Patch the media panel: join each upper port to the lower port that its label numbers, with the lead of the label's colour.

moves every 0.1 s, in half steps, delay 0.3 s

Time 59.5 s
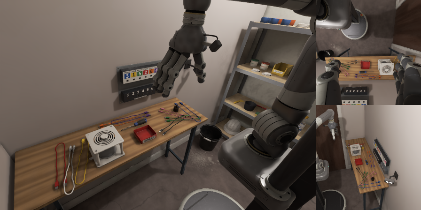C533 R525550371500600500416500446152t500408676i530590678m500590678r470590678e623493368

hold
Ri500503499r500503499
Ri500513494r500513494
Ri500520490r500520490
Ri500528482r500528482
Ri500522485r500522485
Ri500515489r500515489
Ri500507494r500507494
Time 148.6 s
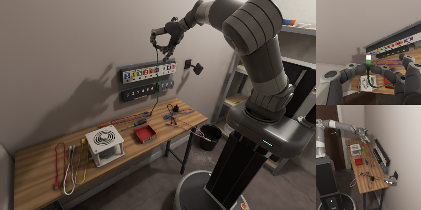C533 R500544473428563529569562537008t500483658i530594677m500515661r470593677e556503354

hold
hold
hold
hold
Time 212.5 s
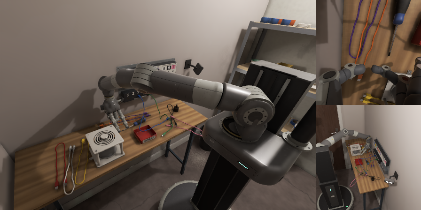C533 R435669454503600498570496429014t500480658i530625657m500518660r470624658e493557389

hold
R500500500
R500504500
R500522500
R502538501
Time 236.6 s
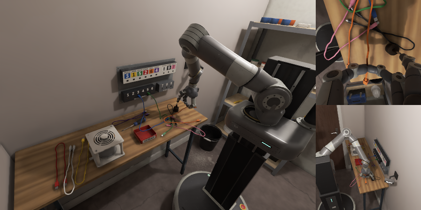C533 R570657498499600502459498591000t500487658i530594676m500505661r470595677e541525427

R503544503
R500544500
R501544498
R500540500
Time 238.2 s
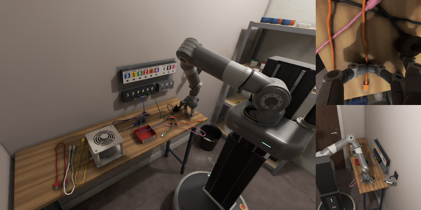C533 R574679501498600506462494592000t500487659i530596676m500505662r470596675e541540438

R500500500t500492500i500511491m500510501r500518486
Rt500497500r500511491
hold
Ri500501499
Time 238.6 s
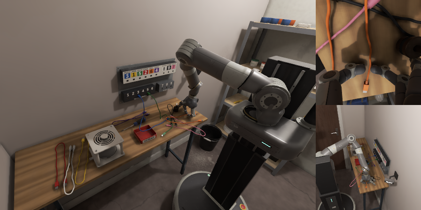C533 R574680501499600503462497593016t500479658i530616664m500518660r470614665e541541438

Rm500499500r500504496
R500484500r500505496
R500464500
R500452500
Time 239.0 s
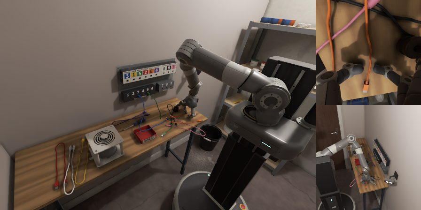C533 R574680501499600502462497593023t500476658i530625657m500522660r470621660e541541439

R501450498r500501499
R500464500
hold
hold
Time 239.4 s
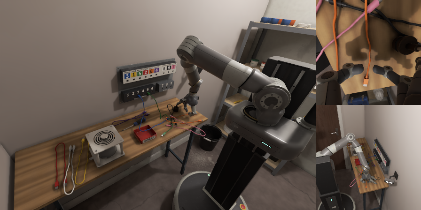C533 R574674501499600503463497593022t500476658i530624657m500521660r470625657e541536437

R500500500
hold
hold
R500476500501500498500
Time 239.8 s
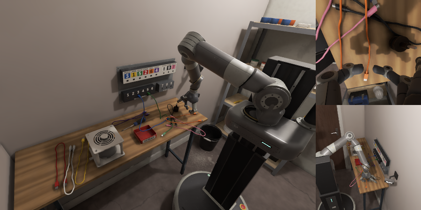C533 R574669501499600502463497593022t500476658i530624657m500521660r470625657e541533435

R506452500502500494500
R522446504509502480500
R540454508519502465500
R545470512525502456500
R546490515526502454500
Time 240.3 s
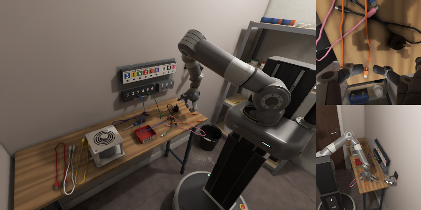C533 R575664502501600503463497593022t500476658i530624657m500521660r470625657e541530432

R536524513519502465500
R518554509512500479500
R509560505506500489500
R501550503
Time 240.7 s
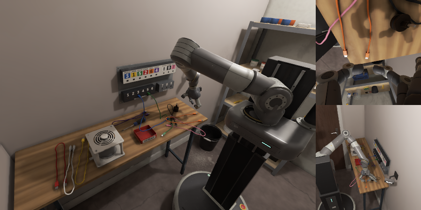C533 R585657504529594519463493593022t500476658i530624657m500521660r470625657e530539415

R500528500
hold
hold
hold
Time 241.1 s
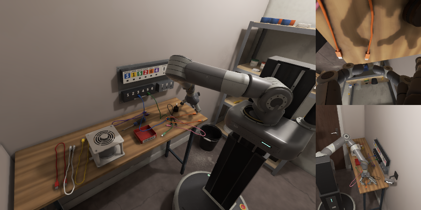C533 R588668506539589523463492592022t500476658i530624657m500521660r470625657e527554413

hold
R500520500
R499540502
R499542502
R497536501
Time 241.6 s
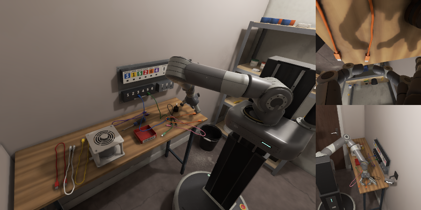C533 R588669506539589524463492592022t500476658i530624657m500521660r470625657e527554413

R498530499
R500524500
R499514502
R499506502500500500500
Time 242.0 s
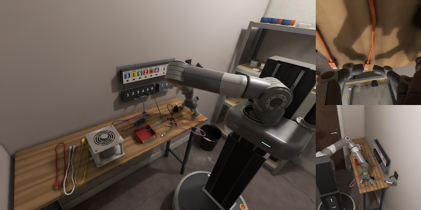C533 R587678506539589523463492592022t500476658i530624657m500521660r470625657e527560415

hold
hold
Rt500503501m500496500
Rt500504501
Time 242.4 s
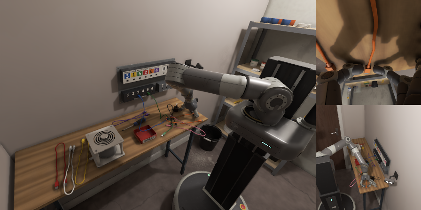C533 R587680506539589523462492592022t500476657i530624657m500521660r470625657e527562416

Rm500495500
Rt500503501m500495500
Rt500503501m500495500
Rm500495500
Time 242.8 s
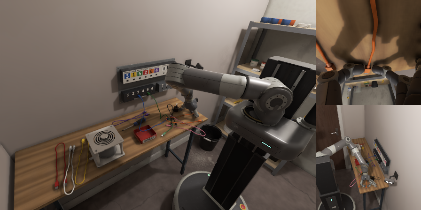C533 R587680506539589523462492592016t500478657i530624657m500518660r470625657e527562416

Rt500502499i500499501m500495497r500498501
Rt500509495i500495504m500483489r500495504
Rt500516490i500493506m500473480r500493506
Rt500518489i500492506m500472480r500492506
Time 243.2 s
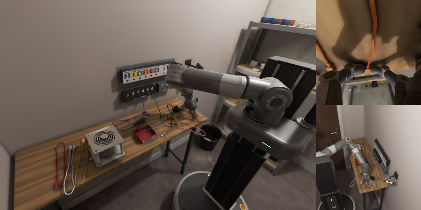C533 R587680506539589523462492592011t500480657i530624657m500515661r470625657e527562416

Rt500519489i500492506m500471480r500492506
R501504498r500492506
Rt500519489i500492506r500492505
Rr500492505
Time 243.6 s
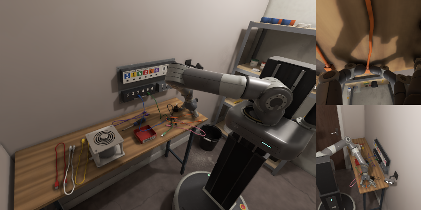C533 R587681507539589524462492592009t500481656i530621660m500513658r470617663e527562416

Ri500492506r500492505
R501500498r500492505
R501482496r500492505
R503458497499498497500i500492506r500492504
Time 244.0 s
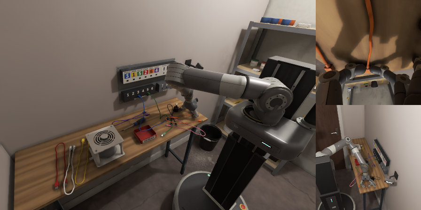C533 R587680506538589524463491592008t500482657i530619661m500513659r470607669e527562416

R499436502501494498500t500517489i500492505m500472481r500494503
R495424507500488500500t500514492i500492505m500477486r500494503
R486414516499474502500t500511494i500492505m500482490r500493503
R476408525501460503500t500509495i500492505m500485492r500495502
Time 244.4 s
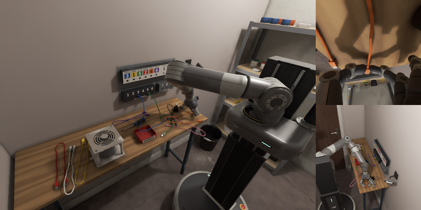C533 R587674506539589525461491592008t500482657i530611667m500513659r470598675e527559415

R457410529500452504500t500511494i500492504m500481490r500498500
R438418528497448503500t500513493i500491504m500478487r500501499
R422428531493444502500t500515491i500493503m500476484r500503499
R415440528491444501500t500517490m500473482e520446497
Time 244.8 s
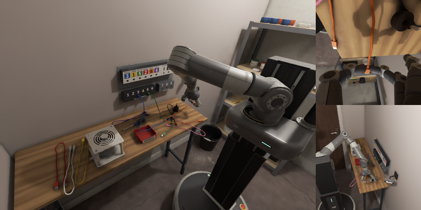C533 R583655511530589534441489580008t500481657i530602673m500513659r470591678e528543411

R413446521493444502500t500519488m500471479e519452494
R412450512497442503500
R412458495500442500500
R415470477503442499500
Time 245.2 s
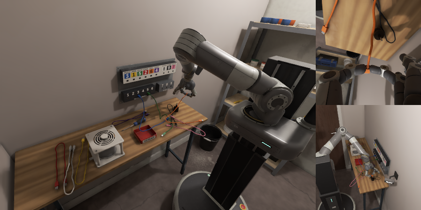C533 R565640517513592538413492549008t500482657i530594676m500513659r470594677e533527409

R414478466506442500500
R418484463506442502500
R421492460506442502500
R423504455506442502500e511480487
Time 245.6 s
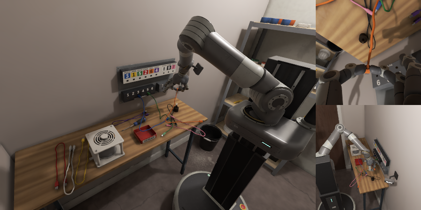C533 R545631515495592540400492505008t500482657i530594676m500513659r470594677e537517405

R426518451505442504500e503494492
R428528452504442506500e499504504
R433532467504448506500
R440536484502460505500
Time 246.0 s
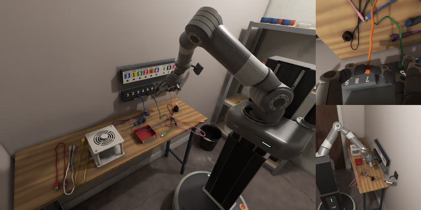C533 R527631505476590537408492462008t500482657i530594676m500513659r470594677e541510400

R452534508501478503500
R470526523499492502500
R487514519
hold
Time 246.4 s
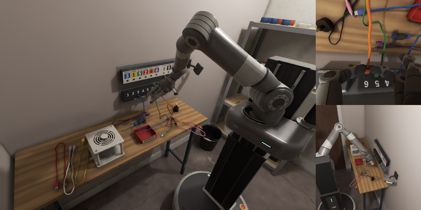C533 R512638499462588529427490432008t500482657i530594676m500513659r470594677e539513402

Rt500516490i500499501m500475484r500498500
Rt500513493i500494503m500479488r500495502
Rt500511494i500506498m500483491r500506497
Ri500519489r500519490
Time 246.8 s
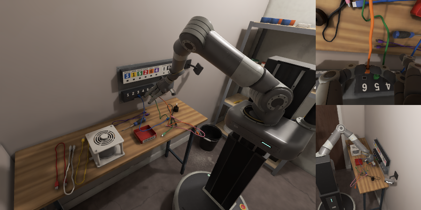C533 R509640502461588528428490431008t500482657i530594676m500513659r470594677e538517407

Ri500519489m500483490
Ri500519488r500519488
Ri500516488r500518487
Ri500513490r500514489
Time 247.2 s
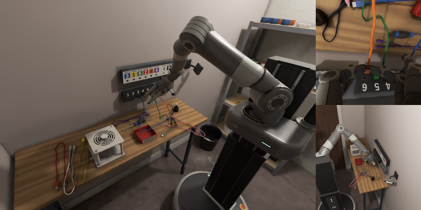C533 R509640502461588528428490431008t500482657i530603672m500513660r470603672e538517406

Ri500510492r500510492
hold
hold
hold
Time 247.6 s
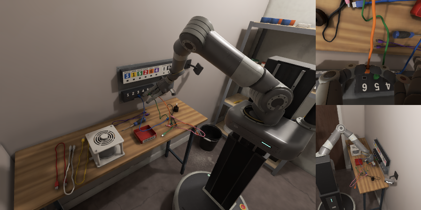C533 R509640502461588528428490431008t500482657i530622659m500513660r470623658e538517406

hold
hold
hold
R491498514501506492500
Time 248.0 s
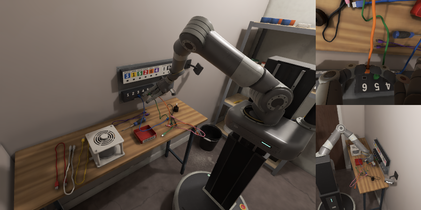C533 R509640502461588528428490431008t500482657i530626655m500513660r470626655e538517406

R480496527501510485500
R477496528502508490500
R483498523502506494500
R489498519
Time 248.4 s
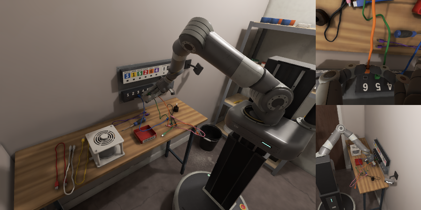C533 R508640504465589529426493433008t500482657i530626655m500513660r470626655e537518406

R487498517
R489500513
R492502510500498500500
R495500507
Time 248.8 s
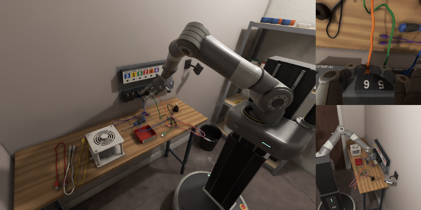C533 R504640509470590531423496436008t500482657i530626655m500513660r470626655e535522406

hold
hold
hold
hold
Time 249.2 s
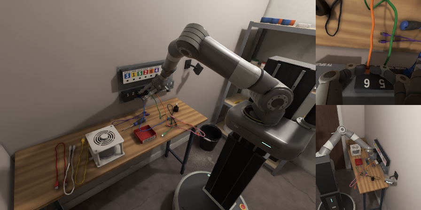C533 R503640511470590531424496435008t500482657i530626655m500513660r470626655e535523408

hold
hold
hold
R495502507500498500500
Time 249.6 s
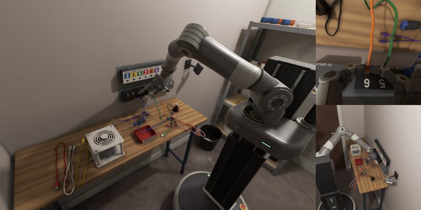C533 R503640511469590531424496435008t500482657i530626655m500513660r470626655e535523408

R494504511500494500500
R493504514500494500500
R490504516500494500500
R489506517502494501500
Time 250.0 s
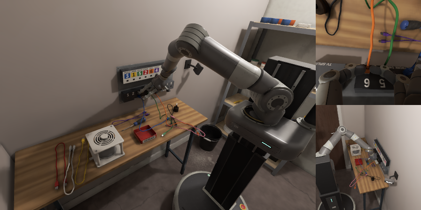C533 R503640512469590530425496434008t500482657i530626655m500513660r470626655e535523409

R487506519502494501500
R489506517500496500500
hold
hold
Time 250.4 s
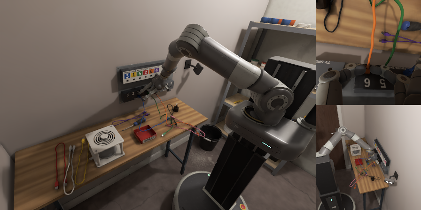C533 R502640513467590529428496430009t500482656i530626655m500514659r470626655e535524411

R495502509t500505498m500490496
R499500502t500500501m500499500
R501500503t500498500m500501500
R501498503t500497500m500502500
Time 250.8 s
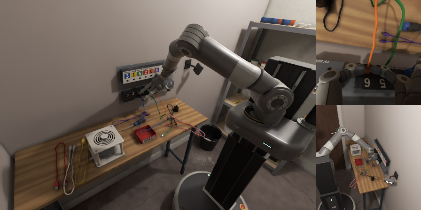C533 R502640513466590528429496429009t500482656i530626655m500514659r470626655e536524412

R502488501t500496500m500502500
R504478500t500498500
R516468487
R525464473m500502500e510468472
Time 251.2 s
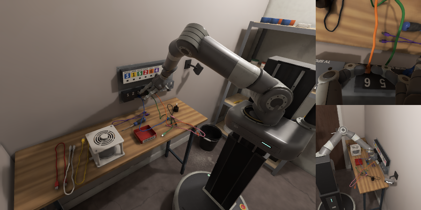C533 R502640513467590529429496430014t500480657i530626655m500517660r470626655e536523411

R531462462t500499501i500499501r500499501e513462464
R534464459e518458464
R531468462e519462466
R524474469i500499501r500499501
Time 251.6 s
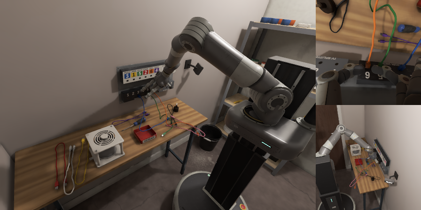C533 R506633509467590529429496430017t500478657i530626655m500518660r470626655e538518408

R514486484
hold
R500502500
hold
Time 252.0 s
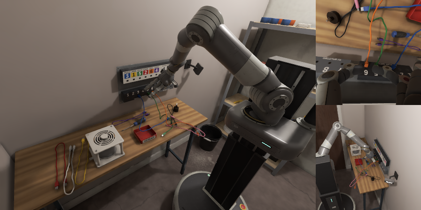C533 R512626501467590529429496430019t500478657i530625656m500519660r470625657e542509400

hold
hold
R497500501
R498498499
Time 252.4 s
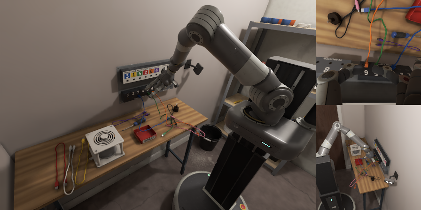C533 R513626501467590529429496430019t500477657i530625657m500519660r470625657e542509400

hold
hold
hold
B501500500
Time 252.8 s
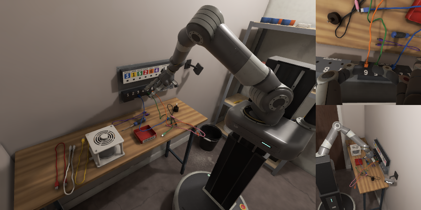C533 R512626501467590529429496430019t500477657i530625657m500519660r470625657e542509400

B509500499
B524500496
B539500492
B547500490
B547500491
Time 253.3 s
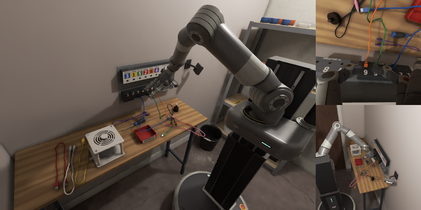C533 R512626501467590528429496430019t500477657i530625657m500519660r470625657e541509399

B539500492
B525500494
hold
hold
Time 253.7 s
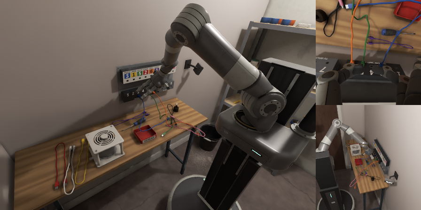C533 R498626492468590529427496431019t500477658i530625657m500519660r470625657e526509389

hold
hold
hold
hold
